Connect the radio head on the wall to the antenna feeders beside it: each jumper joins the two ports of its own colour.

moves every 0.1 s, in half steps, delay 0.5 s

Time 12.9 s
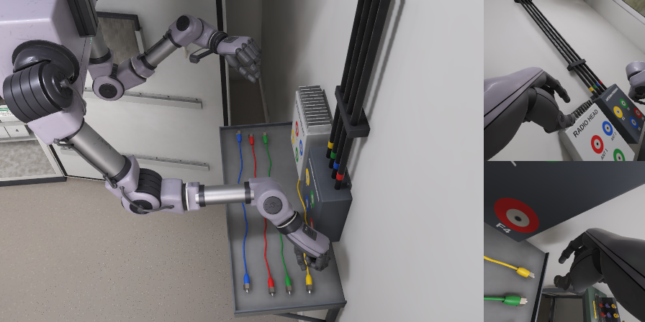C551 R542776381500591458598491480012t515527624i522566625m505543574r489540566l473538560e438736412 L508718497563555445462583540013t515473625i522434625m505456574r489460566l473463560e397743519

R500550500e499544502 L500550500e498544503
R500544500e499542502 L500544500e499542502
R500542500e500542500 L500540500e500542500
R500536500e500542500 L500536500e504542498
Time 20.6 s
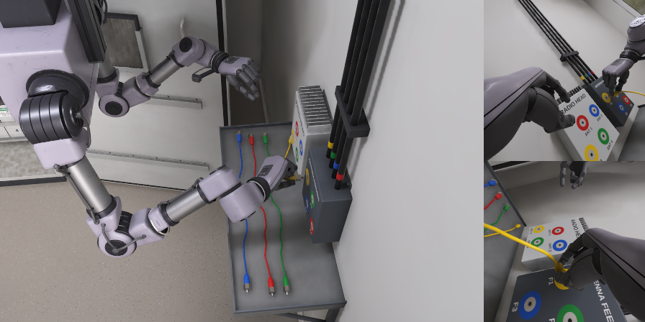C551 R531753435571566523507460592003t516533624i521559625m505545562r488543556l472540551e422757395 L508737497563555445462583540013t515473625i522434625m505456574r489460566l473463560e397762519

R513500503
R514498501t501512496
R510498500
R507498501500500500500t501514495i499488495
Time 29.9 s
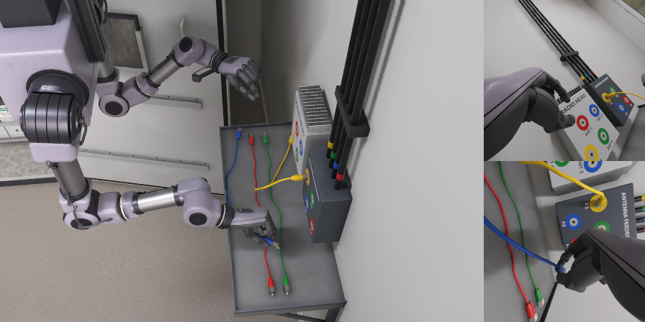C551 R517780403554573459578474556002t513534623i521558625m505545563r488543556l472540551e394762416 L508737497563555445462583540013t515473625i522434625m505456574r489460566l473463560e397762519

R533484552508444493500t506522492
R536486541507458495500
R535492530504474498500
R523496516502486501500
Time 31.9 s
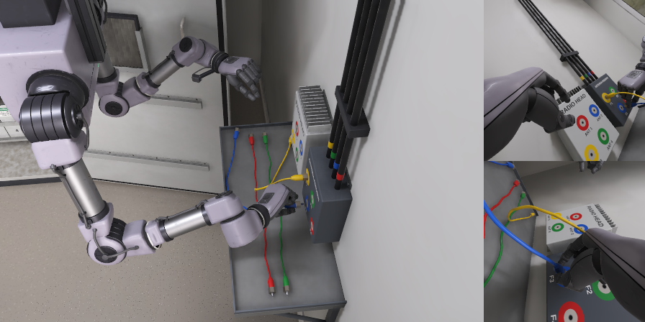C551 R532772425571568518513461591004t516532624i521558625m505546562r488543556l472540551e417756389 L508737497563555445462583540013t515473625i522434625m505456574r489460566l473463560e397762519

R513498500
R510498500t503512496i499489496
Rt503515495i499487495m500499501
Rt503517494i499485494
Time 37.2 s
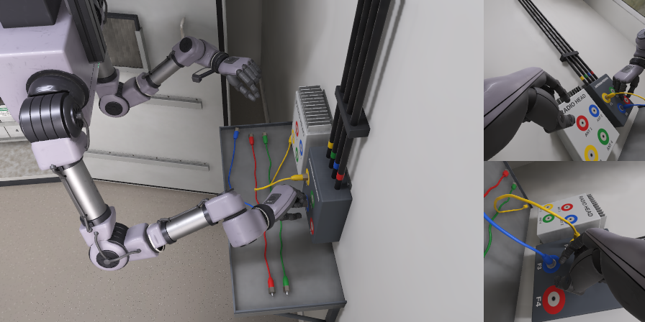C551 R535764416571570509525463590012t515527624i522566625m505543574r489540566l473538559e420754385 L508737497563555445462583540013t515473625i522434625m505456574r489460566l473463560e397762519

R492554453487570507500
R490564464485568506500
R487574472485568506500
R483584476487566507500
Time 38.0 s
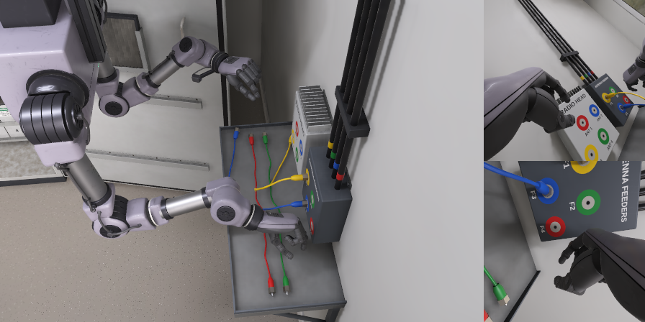C551 R532772389539571442591478534012t515527624i522566625m505543574r489540566l473538559e414761410 L508737497563555446462583540013t515473625i522434625m505456574r489460566l473463560e397762519

R499512494
R500502500500500500500
hold
R500500500
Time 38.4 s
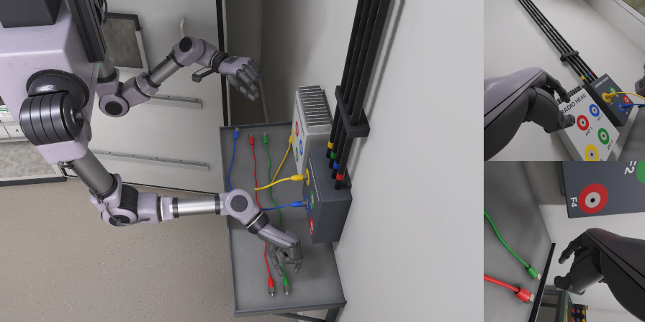C551 R528789383511567427599483500012t515527624i522566625m505543574r489540566l473538559e418761418 L508737497563555446462583540013t515473625i522434625m505456574r489460566l473463560e397762519

R500502500500502500500
R500516500500508500500
R501530498500512500500
R501538498501510498500
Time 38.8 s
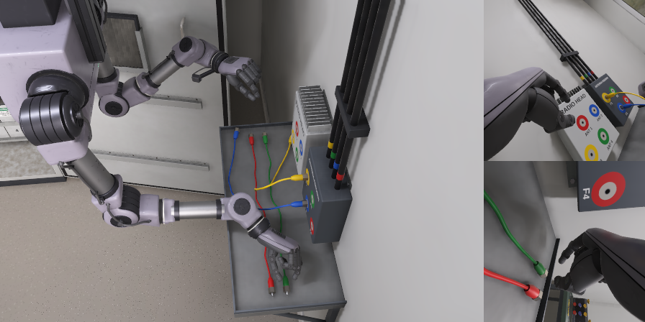C551 R528792382509567426599484497012t515527624i522566625m505543574r489540566l473538559e419760417 L508737497563555446462583540013t515473625i522434625m505456574r489460566l473463560e397762519

R500538500t501501500i500499500
R498532499500500500500t501504500i500496500
R500524500t500504500
R500512500t500504500i500496500
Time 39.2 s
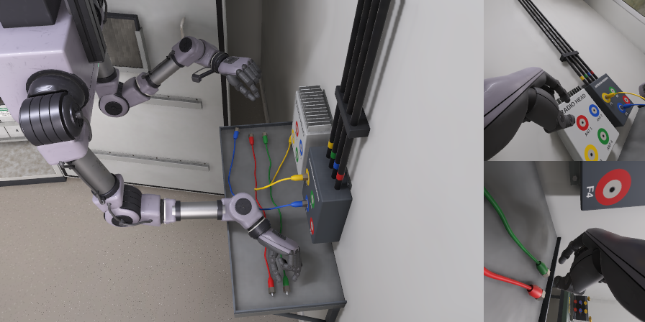C551 R528793382507567426598483494012t515527624i522566625m505543574r489540566l473538559e420760417 L508737497563555445462583540013t515473625i522434625m505456574r489460566l473463560e397762519

R500506500t500503500i500496500
Rt501504500i500496500
Rt501504500i500495500
Rt501500500i500499500
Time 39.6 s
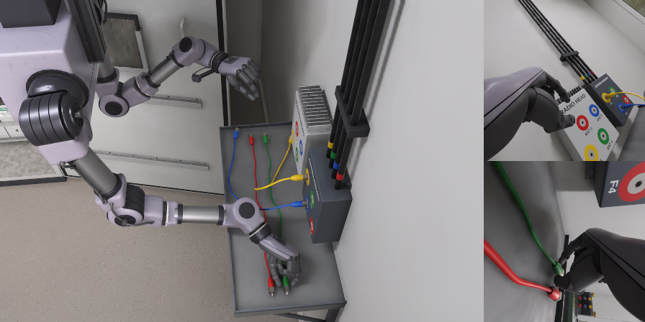C551 R528801381504567426598483490009t515529624i522564625m505543574r489540566l473538559e422760417 L508737497563555446462583540013t515473625i522434625m505456574r489460566l473463560e397762519

Rt501508497i499491496m500500499r500500499l500500499
Rt502517494i499482492m500500497r500500497l500500497
Rt503523491i498476489
Ri498478490m500500497r500500497
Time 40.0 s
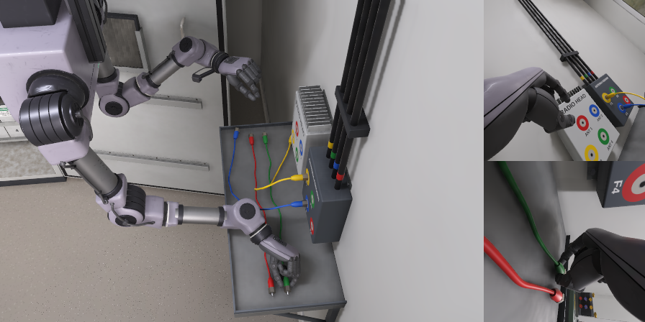C551 R528802382504567426598483490004t514532624i522560626m505543574r489540566l473538559e423760417 L508737497563555445462583540013t515473625i522434625m505456574r489460566l473463560e397762519

Rt504521492i498478490m500500497r500500497l500500498
Rm500500497l500500498
R496500502m500500497r500500497l500500498
R494480508502490501500m500500497r500501497l500501498
R494456518503480500500t506517494i499481492m500500497l500501498
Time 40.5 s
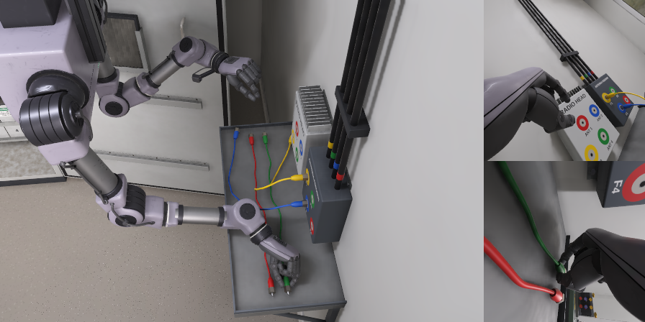C551 R528802381504567426598483490001t513534623i521559625m505543572r489540563l473538557e423760417 L508737497563555445462583540013t515473625i522434625m505456574r489460566l473463560e397762519

R494438523505464497500t505510497i499488495m500500497r500501498l500501498
R494428531509452495500t505508498i499491497m500500497r500501498l500501498
R492428529509446495500t504509497i499489496m500501498
R493436528508446493500t504513496i499487495r500501499l500501499
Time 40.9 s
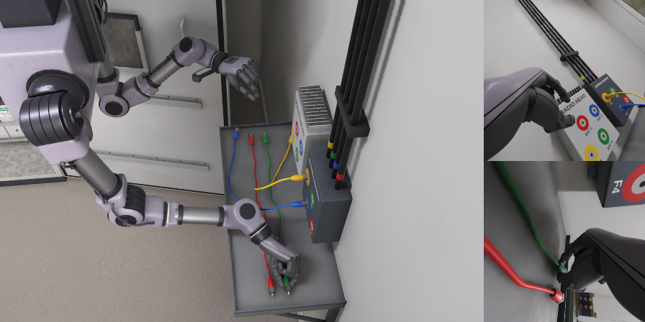C551 R528802382504567426598483490001t512535623i521558625m505543568r489540560l473538555e423760417 L508737497563555445462583540013t515473625i522434625m505456574r489460566l473463560e397762519

R495438529508444493500t503516495i499485494m500501499r500501499l500501499
R495444529508442493500t503518494i498482493
R498448529508444493500t504520493i499480491
R499450530509444495500t504522492i498478490
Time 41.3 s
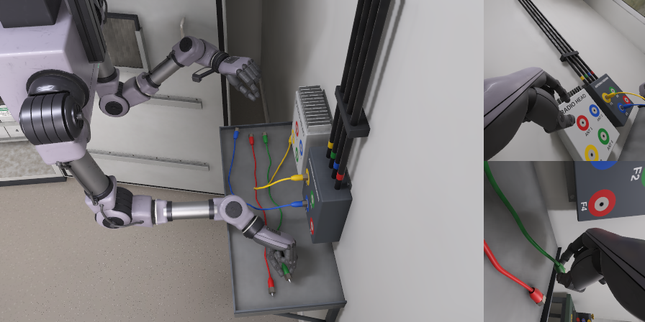C551 R527790387523570432597481513002t514534624i521559625m505543564r488541557l473539552e413762417 L508737497563555445462583540013t515473625i522434625m505456574r489460566l473463560e397762519

R500450533508442496500t505522492
R498452534508442496500
R499454537510442497500
R502452540510442497500
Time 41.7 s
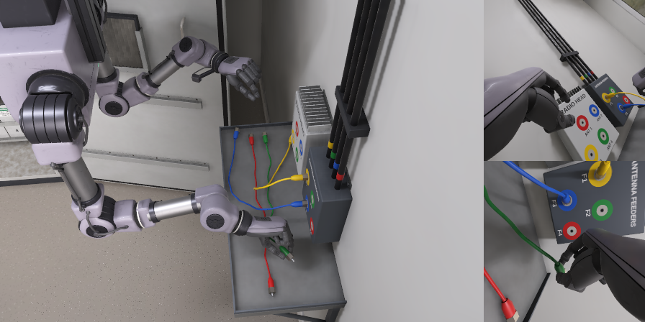C551 R527778393547571448586476545002t514534624i521559625m505545563r488542556l472540551e404762409 L508737497563555445462583540013t515473625i522434625m505456574r489460566l473463560e397762519

R507450543508444496500
R513452546508446496500
R526464538507456498500
R538478523506472499500
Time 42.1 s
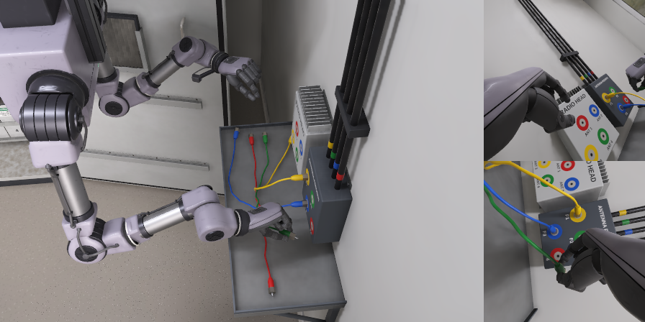C551 R527766402568570479556468577002t513534624i521558625m505545563r488543555l472540551e404758389 L508737497563555445462583540013t515473625i522434625m505456574r489460566l473463560e397762519

R528492509502486501500
Rt506515495i499485494
Rt505509498i499491497
R501500498502500501500
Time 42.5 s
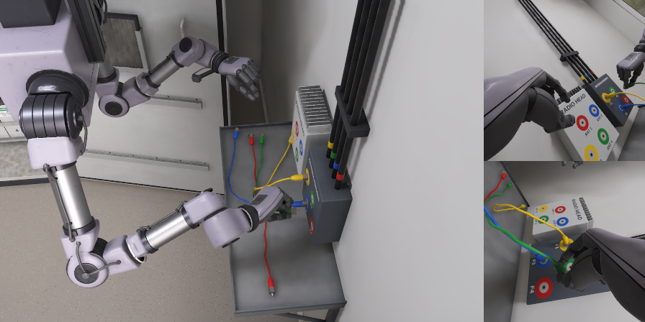C551 R528756413572568512520463591002t513534624i521558625m505545563r488543555l472540551e413749371 L508737497563555445462583540013t515473625i522434625m505456574r489460566l473463560e397762519

hold
R500500500t502510497
hold
R500500500t501511496i499489496
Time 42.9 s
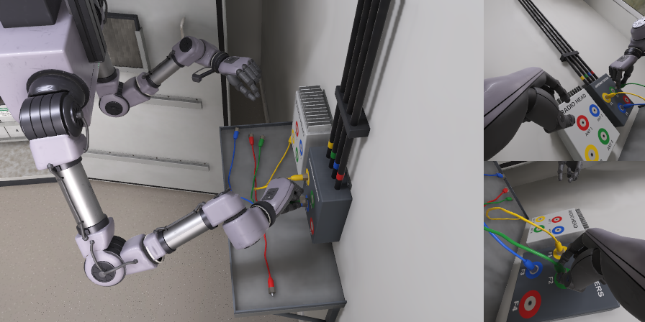C551 R533753417570567523507461592002t513534624i521558625m505545563r488543555l472540551e422747372 L508737497563555446462583540013t515473625i522434625m505456574r489460566l473463560e397762519

R507498501499498504500t501512496
R512496501498498509500
R516496502499498507500
R516498502
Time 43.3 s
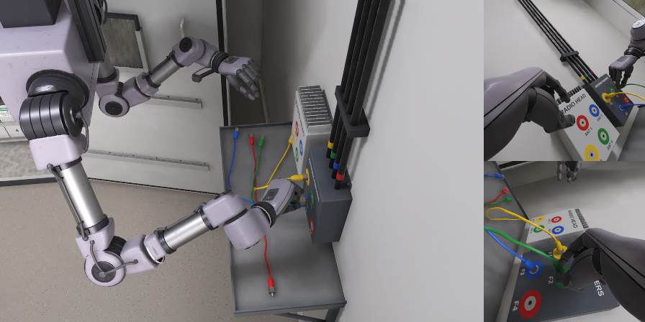C551 R533753417570567523507461592003t516533624i521559625m505545563r488543555l472540551e422747372 L508737497563555445462583540013t515473625i522434625m505456574r489460566l473463560e397762519

R514500501
R514498501
R516496500t503513496i499487495
R520494500t503516495i499484494
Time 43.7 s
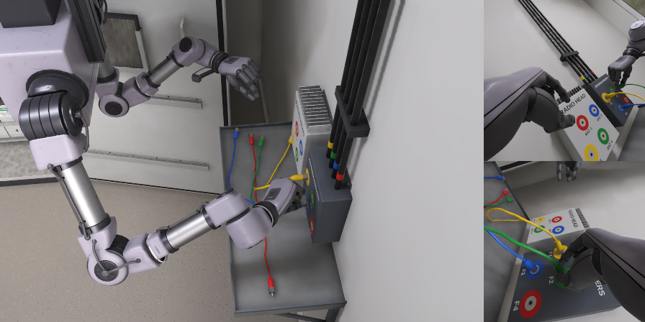C551 R534753417568570523508462592003t514533624i521559625m505545563r488543555l472540551e424747373 L508737497563555446462583540013t515473625i522434625m505456574r489460566l473463560e397762519

R523494500t502519493i499482492
R524494499t501521492i498480491
R527494498t500524490i498477489
R531492499t501526489i498475487
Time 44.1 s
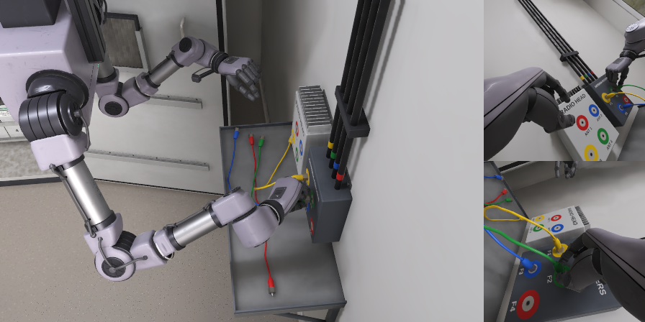C551 R537753417566571524508461592003t515533624i521559625m505545563r488543555l472540551e428747375 L508737497563555446462583540013t515473625i522434625m505456574r489460566l473463560e397762519

hold
hold
hold
R508496499
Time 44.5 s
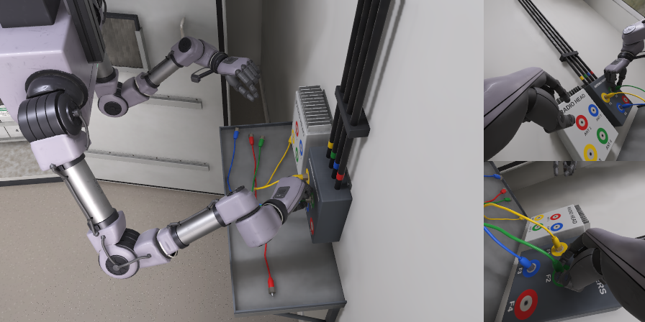C551 R538752417566571524508461592003t517533624i521558625m505545563r488543555l472540551e430747376 L507737497563555445462583540013t515473625i522434625m505456574r489460566l473463560e397762519

R496500499500502497500t501525490i498478489
R494502501
hold
R497500500t503524491i498479490
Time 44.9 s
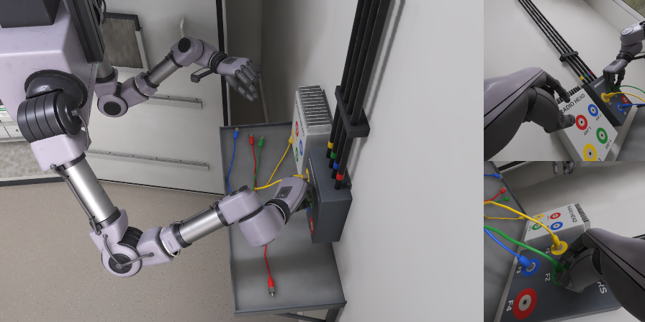C551 R539752417565572524508462592003t516533624i521557624m505545563r488543555l472540551e432747377 L507737497563555445462583540013t515473625i522434625m505456574r489460566l473463560e397762519

hold
Rt503518494i498484493
Rt501506498i499494498
R500500500t500499500i500500499
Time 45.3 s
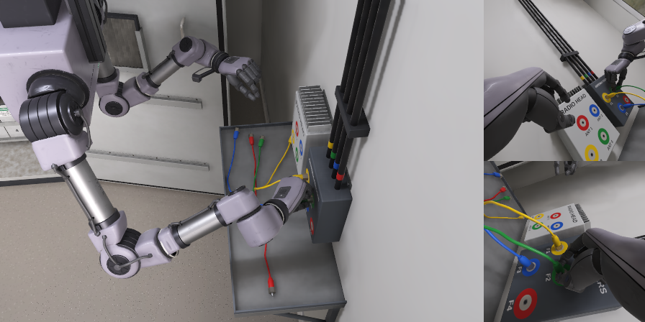C551 R539753417566571524508462592003t515533624i521557624m505545563r488543555l472540551e430747377 L508736497563555445462583540013t515473625i522434625m505456574r489460566l473463560e397762519

Ri500501500
Rt500499500
Ri500501500
Rt500498500i500502500
Rt501495500i501505500m500499503r500499503l500499502
Rt501496500i501505500m500499507r500499505l500499504
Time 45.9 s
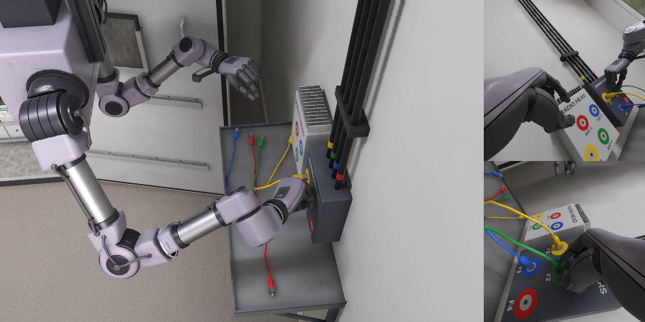C551 R539753417566571524508462592004t514532624i521558625m505545563r488543555l472540551e430747377 L508737497563555445462583540013t515473625i522434625m505456574r489460566l473463560e397762519

Rm500499509r500499505l500499504
R497498500r500499506l500499505
R482484494499508502500i500501501m500500504r500499505l500499504
R461472485496518502500m500500503r500499504l500499504
R446480468493536502500
R441496456492552504500t500501500r500500501
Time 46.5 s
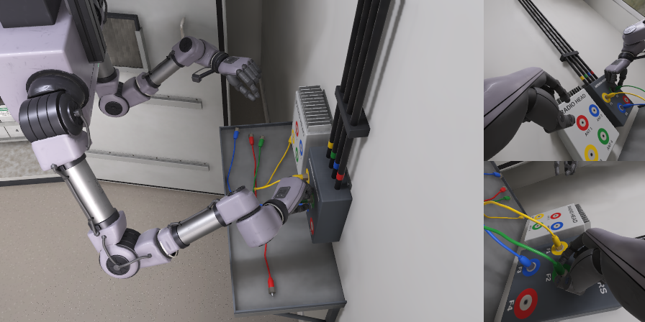C551 R539753417566571524508462592011t515527624i522564625m505544566r488542558l472539552e430747377 L508737497563555445462583540013t515473625i522434625m505456574r489460566l473463560e397762519

R452524454492562504500r500500501
R468548457490564503500
R480562461490566503500
R484566459488566503500
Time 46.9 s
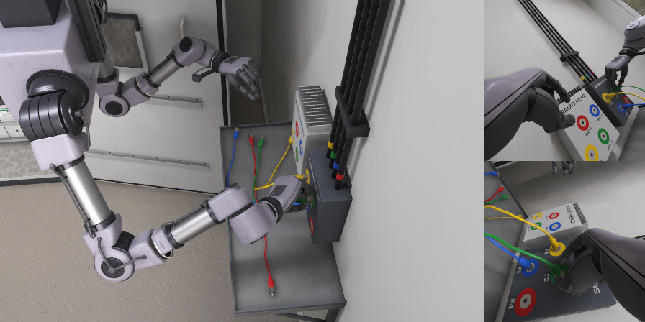C551 R535750416567572519514463592013t515526624i522566626m505543573r489540565l473538558e425747374 L508737497563555445462583540013t515473625i522434625m505456574r489460566l473463560e397762519

R485568460486566504500
R487568462485566506500
R488574463485568506500
R490574461486566504500
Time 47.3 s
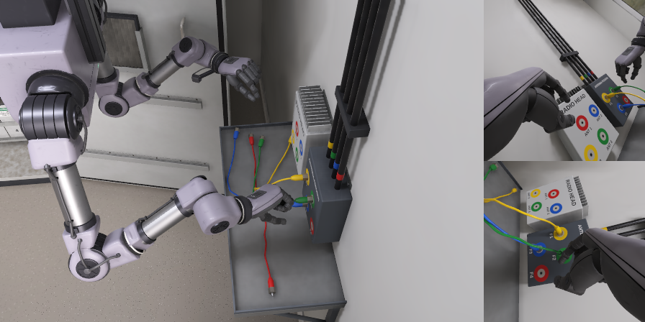C551 R525754405566574486551469580012t515527624i522566626m505543574r489540566l473538559e408754380 L508737497563555445462583540013t515473625i522434625m505456574r489460566l473463560e397762519

R489580459486564504500
R492582455486560504500
R497576462489546504500
R501560473493528502500
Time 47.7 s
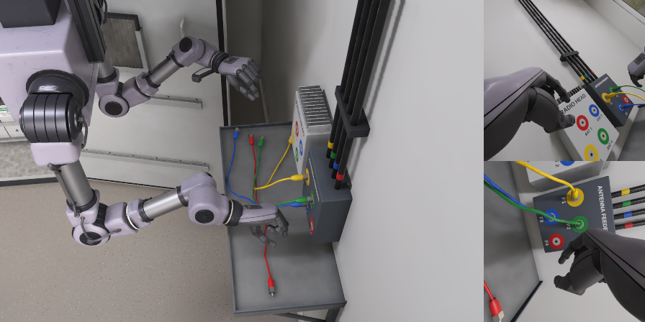C551 R521767394549573453584477550012t515527624i522566626m505543574r489540566l473538559e402762407 L508737497563555446462583540013t515473625i522434625m505456574r489460566l473463560e397762519

R500536484496514502500
R499514494
hold
hold
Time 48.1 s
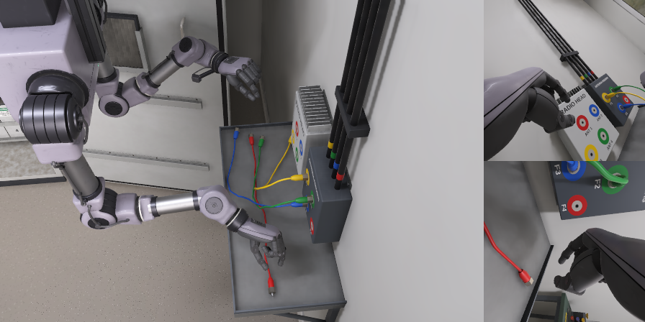C551 R518784385519569430598482509012t515527624i522566626m505543574r489540566l473538559e406762417 L508737497563555446462583540013t515473625i522434625m505456574r489460566l473463560e397762519

R500516500500504500500
R503534500501506498500
R502542501
R500538500500502500500i500498500
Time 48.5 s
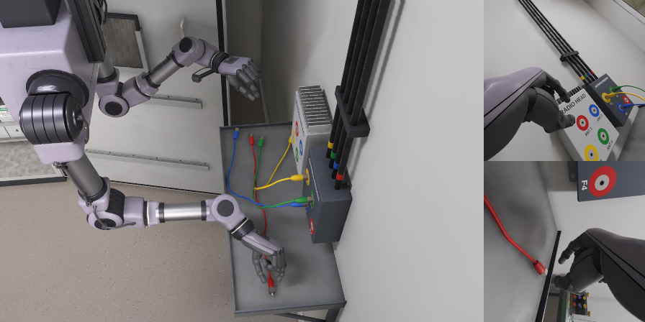C551 R517792381508567426599483496012t515527624i522566626m505543574r489540566l473538559e409762416 L508737497563555446462583540013t515473625i522434625m505456574r489460566l473463560e397762519

R498532499t500504501i499494500
R500524500
R500512500t500504500i499494500
R500506500t501506500i500494500
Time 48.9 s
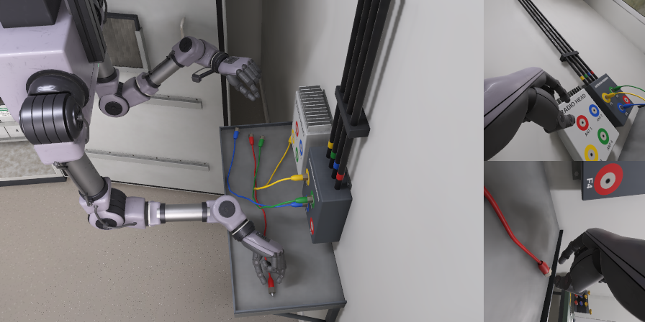C551 R518795381507567426598483494012t515527624i522566626m505543574r489540566l473538559e410762416 L508737497563555446462583540013t515473625i522434625m505456574r489460566l473463560e397762519

Rt501506500i499494500
Rt501505499i499494498
Rt502514495i499486494m500500497r500500498l500500498
Rt503523491i498478489r500500497
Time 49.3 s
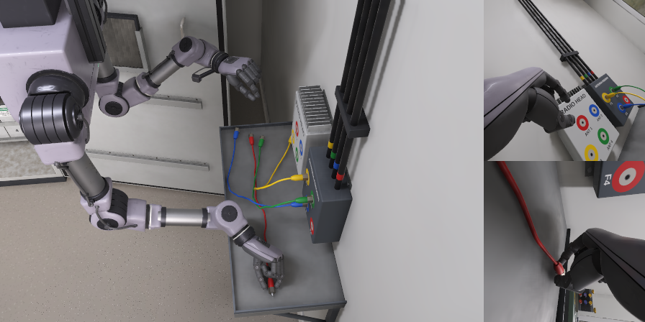C551 R517802381506567426598483493007t514530625i522561626m505543574r489540566l473538559e411762416 L508737497563555446462583540013t515473625i522434625m505456574r489460566l473463560e397762519

Rt503524490i498475487m500500497l500500497
Rt504524491i498474487m500500497r500500497
Rm500500497r500500497l500500498
Rt507523491i498475488m500500497l500500498
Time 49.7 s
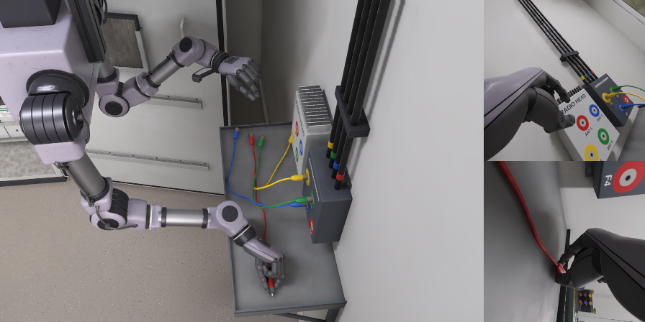C551 R518802381507567426598482493004t514531625i521558627m505543574r489540566l473538559e411762416 L508737497563555445462583540013t515473625i522434625m505456574r489460566l473463560e397762519

Rm500500497r500500497l500500498
R494502501502498501500
R496486505503490502500m500500497r500501497l500501498
R497468510504480501500
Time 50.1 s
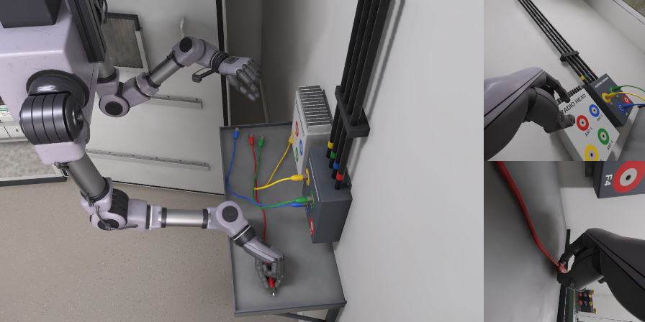C551 R518802381507567426598482493001t512534624i521558626m505543571r489540563l473538557e411762416 L508737497563555445462583540013t515473625i522434625m505456574r489460566l473463560e397762519

R500450516508464499500t507516495i498481492m500500497r500501498l500501498
R502444517512454497500t507510497i499487495m500501498r500501498l500501498
R504446518514448498500t507512497i499485495
R504452521512446497500t505515495i498483493m500501499r500501499l500501499
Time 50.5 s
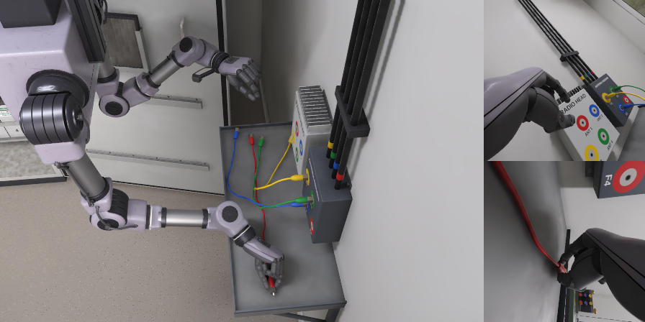C551 R518802381507567426598482494001t511535624i521558626m505543567r489540559l473538554e411762416 L508737497563555445462583540013t515473625i522434625m505456574r489460566l473463560e397762519

R506458525512446497500t504518494i499481492r500501500
R506464528512446497500t503522493i498479491
R508468529511446496500t504524491i498478489
R509472530511444493500t505526490i498475488
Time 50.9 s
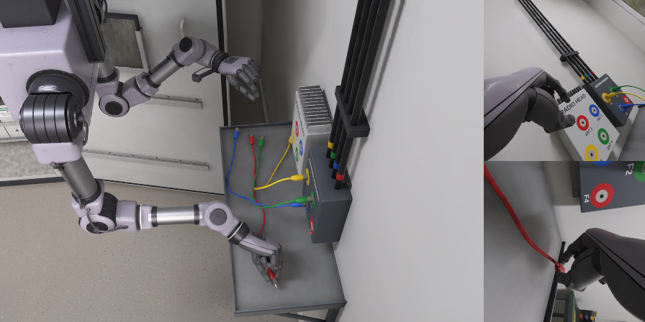C551 R518793384524571434597482516002t513533624i521558626m505544564r488542556l472539552e403762413 L508737497563555445462583540013t515473625i522434625m505456574r489460566l473463560e397762519

R508476532509444492500
R511478531509446492500
R515480532509446492500
R520480533507448491500
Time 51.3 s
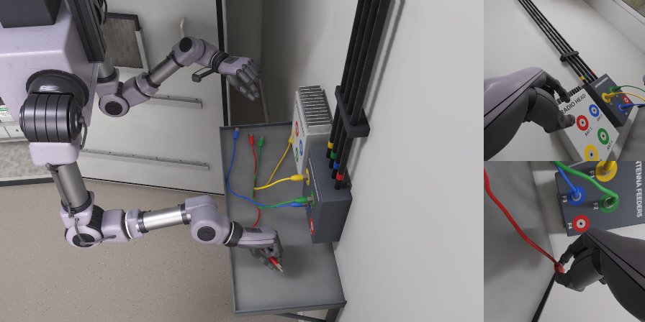C551 R520784390548575455583477550003t514532624i521557626m505545563r488543556l472540551e398761401 L508737497563555445462583540013t515473625i522434625m505456574r489460566l473463560e397762519

R528480529507448491500
R536480526506452492500
R542482518505460494500
R541488509504470495500
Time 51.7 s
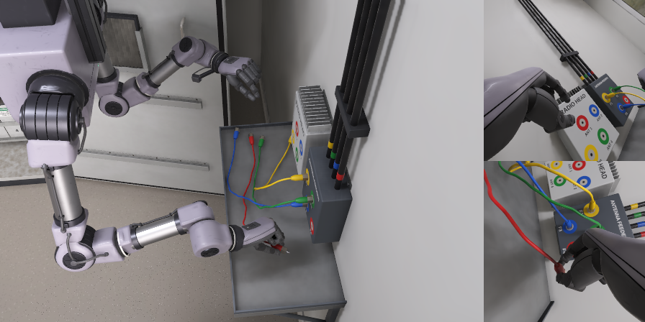C551 R523778398565574482556469577002t513533624i521557626m505545563r488543556l472540551e399755383 L508737497563555445462583540013t515473625i522434625m505456574r489460566l473463560e397762519

R526494503504484498500
Rt506522492i498478489
Rt506514496i499485494
Rt506512497i499488495
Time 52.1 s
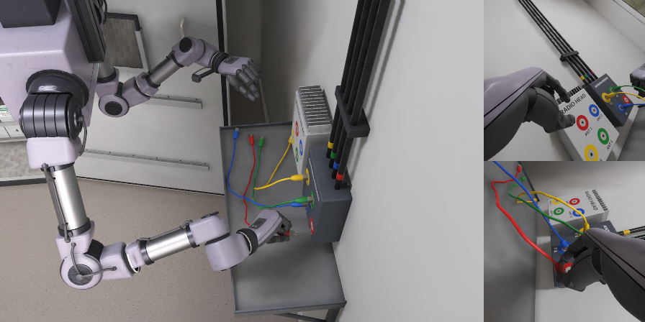C551 R528773406572569510523463590002t513533624i521557626m505545563r488543556l472540551e410749370 L508737497563555446462583540013t515473625i522434625m505456574r489460566l473463560e397762519

hold
Rt503513496
hold
hold
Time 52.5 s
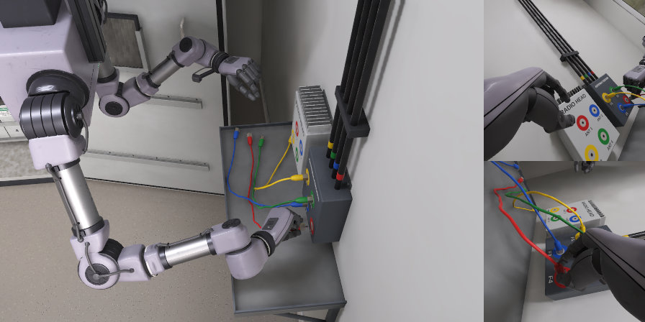C551 R534771407571567522509460591002t513533624i521557626m505545563r488543556l472540551e419747370 L508737497563555446462583540013t515473625i522434625m505456574r489460566l473463560e397762519

R503498502499498502500
R505494507499494502500
R509494505
R509498502
